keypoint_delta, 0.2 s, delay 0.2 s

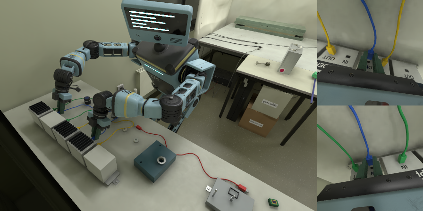R -519 670 738, -20 93 -30, 81 -2 -59, 16. L -271 667 561, -25 93 -26, 81 6 -59, 16. Base. Camera 729, 4 62 78, 100 -7 0

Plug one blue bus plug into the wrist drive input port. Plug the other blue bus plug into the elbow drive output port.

R493501489511499490486500508 L493500489485499510511501491 B500500500
